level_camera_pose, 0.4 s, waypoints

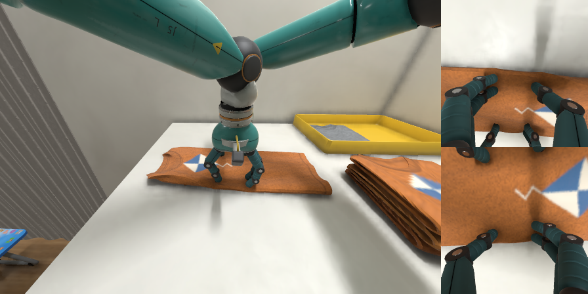R 42 238 390, -3 100 -8, -100 -3 7, 56, tips 0 -37 146, 12 36 147, -12 36 147. L 31 239 268, 3 100 8, -100 2 8, 55, tips 0 37 145, 12 -36 146, -12 -36 147. Base. Head -20 30. Camera 1060, 0 50 87, 100 0 0
R511560348497600492400497507056t500500500i500500500m500500500 L508560317503600508400502508055t500500500i500500500m500500500 B500500500 E500500

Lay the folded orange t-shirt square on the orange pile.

R511560348497600492400497507049t500506499i500495499m500496499 L508560317503600508400502508049t500494499i500504499m500505499
